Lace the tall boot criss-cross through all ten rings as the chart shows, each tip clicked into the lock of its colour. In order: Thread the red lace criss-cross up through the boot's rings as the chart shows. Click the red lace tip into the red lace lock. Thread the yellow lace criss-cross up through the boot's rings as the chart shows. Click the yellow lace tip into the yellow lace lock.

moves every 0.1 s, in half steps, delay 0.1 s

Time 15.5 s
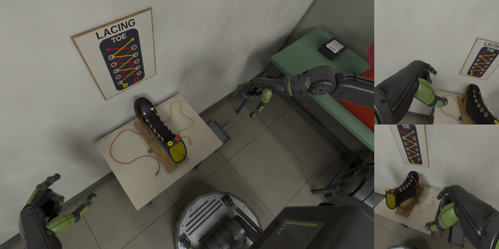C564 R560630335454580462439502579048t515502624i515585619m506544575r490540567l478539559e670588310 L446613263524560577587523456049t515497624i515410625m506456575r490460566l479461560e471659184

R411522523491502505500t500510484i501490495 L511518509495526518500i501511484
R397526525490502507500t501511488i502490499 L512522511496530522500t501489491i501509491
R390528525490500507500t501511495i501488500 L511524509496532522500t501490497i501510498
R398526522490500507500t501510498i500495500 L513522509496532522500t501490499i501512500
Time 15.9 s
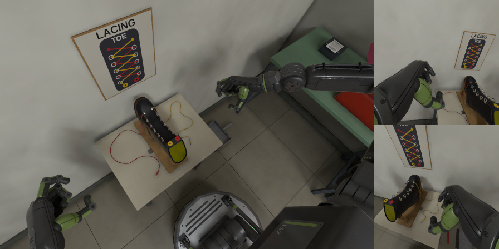C564 R542635339451576458439505579026t516516608i517570607m506544575r490540567l478539559e649573320 L448618264529566570573532440028t516483608i516424608m506456575r490460566l479461560e472660182

R406524520492502507500t501510499i500495500 L515522508496530522500t501491499i501511500
R426518516493502504500t501507500 L517522509496530522500i501505500
R453510510495502504500t501507500 L517522507496530522500t501496500i501503500
R478504504t500498500i501497499m500500499r500500499 L517520507496532522500t500502500i500501499
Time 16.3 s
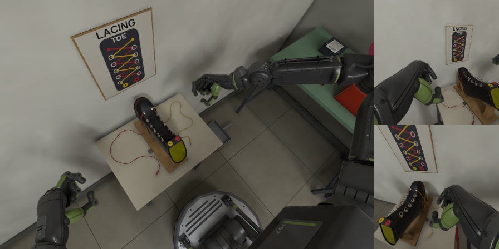C564 R522640343449572453439508579010t517528606i518563608m506544574r490540567l478539559e630577329 L451623266533573560552540424010t517472606i518436608m506456574r490460566l479461560e472659181

Rt500504497i502490496m500500497r500500497l501501498 L517520507496532522500t500501499i501507497m500500498r500500498l500500499
R500496500t500501500i500499500m500500501r500501500l501500500 L516520510494530523500t500499500i500501500m501500500r500499500l500501500
Rm500500501r500500501 L516520510496530522500t500496498i500504498m500500499r500500499l500500499
Rt500500501i499505502 L517522509496532522500t501489496i501508496m500500497r500500498l500500498
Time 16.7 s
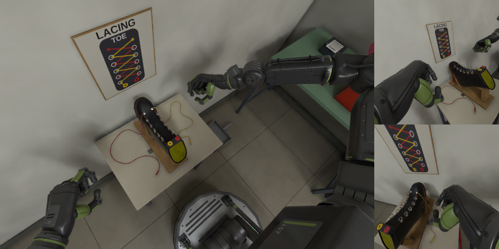C564 R519641344448571452439509579003t517532605i519557606m506543573r490540565l479539558e627578330 L454629268533580550526543413008t517471606i518440606m506457573r490460565l479461559e470658181

Rl500500501 L517522509496530520500t500499501i500498501m499500501r500500501l500500501
L517520509496530522500m500500502r500500501l500500501
L517522507494532523500m500500502
L517522507494530523500m500500501
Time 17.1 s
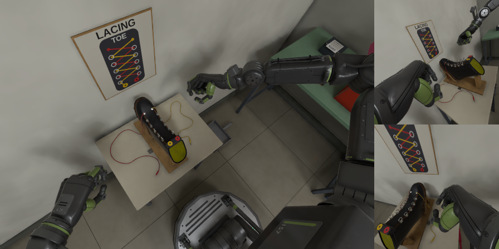C564 R519641344448571452440509579005t517532606i518561608m506544574r490540566l479539560e627578330 L457634270529587539498542409003t518467606i518440607m506457574r490460566l478461559e468656184

L517522509496530522500t500501500
L517522509496532522500e495494525
L517522509496530520500
L517522509496530520500
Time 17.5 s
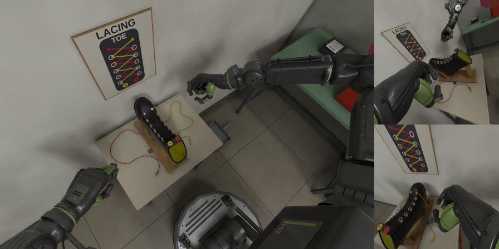C564 R519641344448571452440508579005t517532606i518562608m506544574r490540566l479539560e627578330 L461640272522593530470536412007t517469607i518438608m506457574r490460566l478461559e466654188

L517520507496530522500
L519522507496532522500
L519522507496532522500
L517522509496530522500
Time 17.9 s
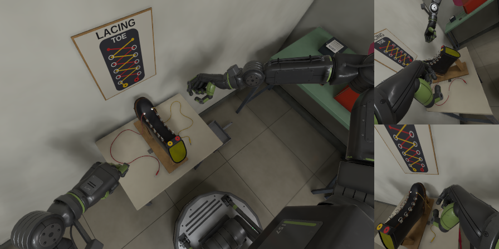C564 R519641344448571452440508579005t517532606i518562608m506544574r490540566l479539560e627578330 L464645273513597522445526421007t517469607i518438608m506457574r490460566l478461559e465652192

L517522509494530523500
L519522507494530523500
L519522507496530522500e491484511
L519526509498532520500e490482507
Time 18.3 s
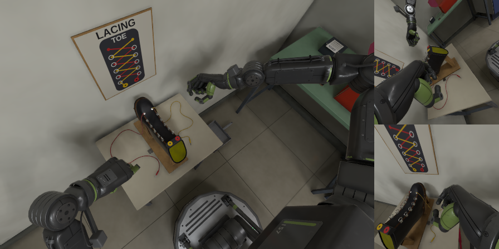C564 R519641344448571452440509579005t517532606i518562608m506544574r490540566l479539560e627578330 L467651275501599517425512435007t517469607i518438608m506457574r490460566l478461559e464650197

L519530509498532515500e496490514
L522536510499534511500
L524540511500536506500
L525544513501538502500e504500522
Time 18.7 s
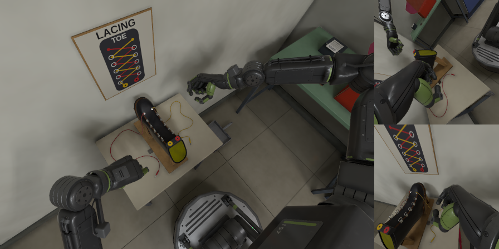C564 R519641344448571452440508579005t517532606i518562608m506544574r490540566l479539560e627578330 L471658278493598516411501455007t517469607i518438608m506457574r490460566l478461559e463648200

L525546513500538500500e499494519
L523548514500536500500e504498522
L523548514500536500500
L525546513500538500500
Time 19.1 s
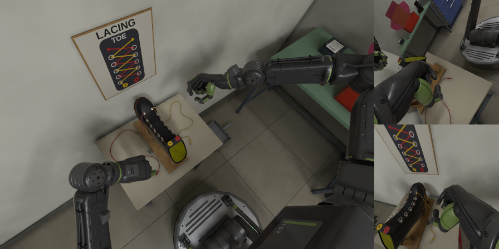C564 R519641344448571452440509579005t517532606i518562608m506544574r490540566l479539560e627578330 L476668281496599517402500482007t517469607i518438608m506457574r490460566l478461559e464648205

L525546515502538499500e507496531
L525548515502538499500e503490532
L523548514500538500500
L523546514500538500500
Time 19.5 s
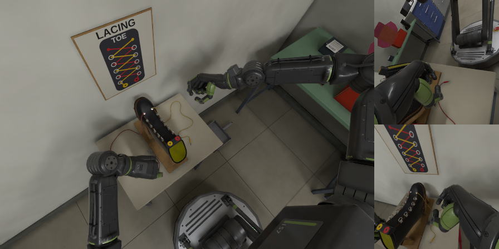C564 R519641344448571452440508579005t517532606i518562608m506544574r490540566l479539560e627578330 L482679284502598517401500511007t517469607i518438608m506457574r490460566l478461559e466647211

L525544513502536499500
L522538510500530500500e512492534
L515526508500522500500e504486526
L507514504502514499500e501490516
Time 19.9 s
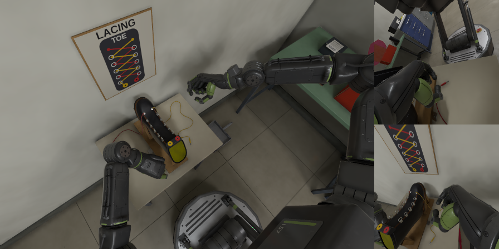C564 R519641344448571452440509579005t517532606i518562608m506544574r490540566l479539560e627578330 L487689287506599516407500536007t517469607i518438608m506457574r490460566l478461559e469647220

hold
hold
hold
hold
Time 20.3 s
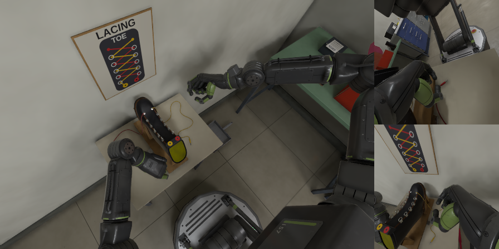C564 R519641344448571452440508579005t517532606i518562608m506544574r490540566l479539560e627578330 L488691288508598516409500542007t517469607i518438608m506457574r490460566l478461559e470646222

hold
R501496498
L499496498
hold
L499498498
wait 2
L504506499
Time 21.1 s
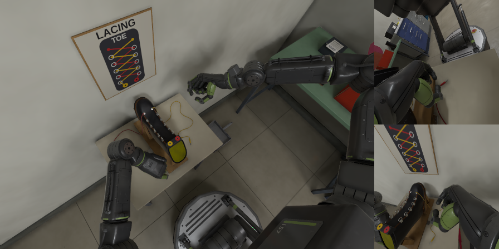C564 R519641344448571452440509579005t517532606i518562608m506544574r490540566l479539560e628577329 L487691288508598516409500542007t517469607i518438608m506457574r490460566l478461559e469646221

L507516502
L509526503
L509530503501502502500
L507530502
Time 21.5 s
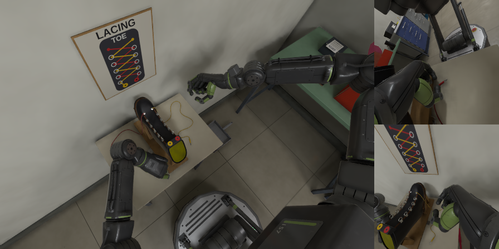C564 R519641344448571452440509579005t517532606i518562608m506544574r490540566l479539560e628577329 L489695289508598516409500542007t517469607i518438608m506457574r490460566l478461559e471647222

L505524503500500500500
L502516499
L499514498i499499501
hold
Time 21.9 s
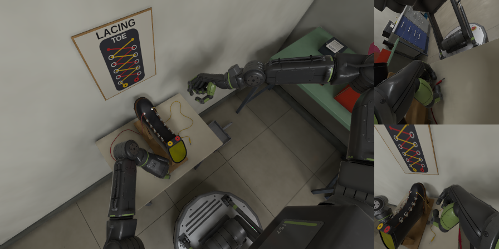C564 R519641344448571452440508579005t517532606i518562608m506544574r490540566l479539560e628577329 L490699289507598516409500543006t517469606i518438606m506457574r490460566l478461559e472648223

Li499499502
hold
Li499499503
hold
L499506498t501501502
L497502497i499498504
L497500497
L494500495
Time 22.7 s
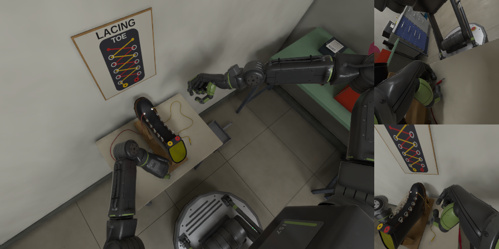C564 R519641344448571452440508579005t517532606i518562608m506544574r490540566l479539560e627578330 L490699289508598516410500543006t517468606i518438607m506457574r490460566l478461559e472648223

hold
hold
L496504495t499500499
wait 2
Li499499501
hold
R497498497
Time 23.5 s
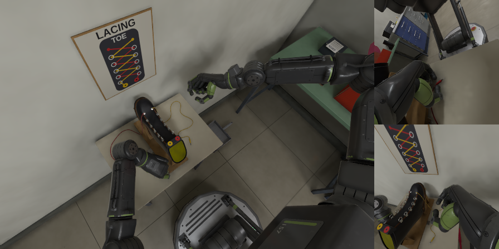C564 R519641344448571452440508579005t517532606i518562608m506544574r490540566l479539560e628578329 L489698289508598516409500542007t517469606i518437609m506457574r490460566l478461559e472648223

hold
R499498496
Li499500500
hold
Lt500499500i500502500
Lt500495500i500505500
hold
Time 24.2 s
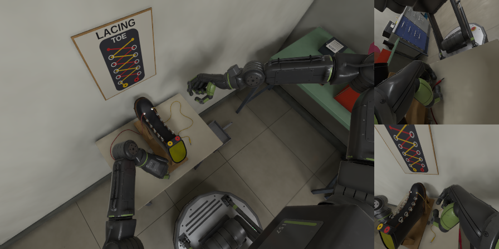C564 R519641344448571452439508579005t517532606i518562608m506544574r490540566l479539560e627577329 L489698289508598516409500542007t517469606i518437608m506457574r490460566l478461559e472648223

Li500505500
Li500505500
Lt500499500
Lt500504500i500504501
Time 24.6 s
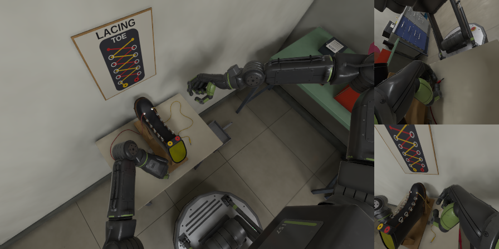C564 R519641344448571452439508579005t517532606i518562608m506544574r490540566l479539560e627577329 L489699289508598516409500542000t517464606i518443607m506457574r490460566l478461559e472648223

Li500504501
Li500504500
Lt500499500i500500499
Lt501495499i501502499m500500498r500500498l501500498
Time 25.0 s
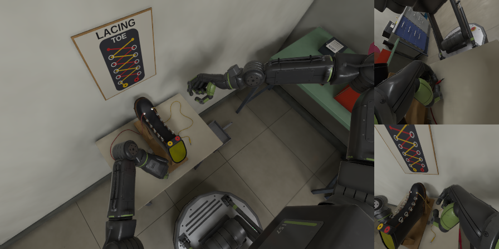C564 R519641344448571452440508579005t517532606i518562608m506544574r490540566l479539560e627577329 L489698289508598516409500543001t517467606i519447608m506457574r490460566l478461559e472648223

Lt501495498m500500497r500500497
Lm500500497l501500497
Lt500497499i500502500m500500497r500500497
Lm500500497r500500497l500500498
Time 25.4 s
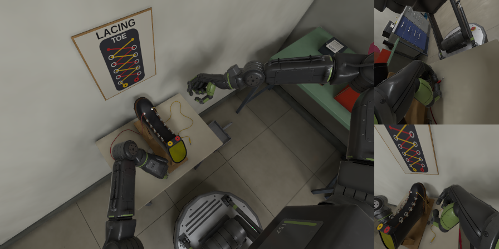C564 R519641344448571452440509579005t517532606i518562608m506544574r490540566l479539560e627577329 L489699289507598516409500542000t518464605i520447607m506457572r490460563l479461557e472648223

Li500503499m500500497r500500497l500500498
Lm500500497r500500497l500499498
Lt500496499m500500497l500499498
Lm500500497r500499498
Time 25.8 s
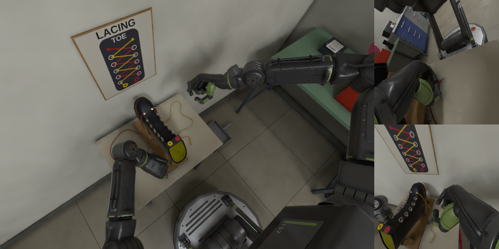C564 R519641344448571452440508579005t517532606i518562608m506544574r490540566l479539560e627577329 L489699289507598516409500542000t517464606i519448607m506457568r490460560l479461555e472648223

hold
Lm500499498l500499499
Lr499499499
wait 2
L499498498
